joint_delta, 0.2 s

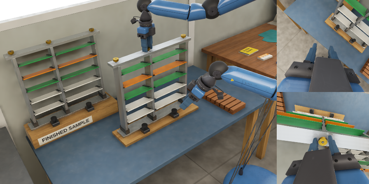R joints -17 59 43 0 -102 -153, 696 -20 491, 0 0 -100, 16 99 0, 37. L joints 3 -24 129 0 -69 -2, 414 231 362, 59 3 -81, 2 -100 -2, 42. Torso joints 839. Base. Camera 117 1239 1074, 39 -76 -52, -90 -42 -7

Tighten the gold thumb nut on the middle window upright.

R499495511498498405484 B500500500
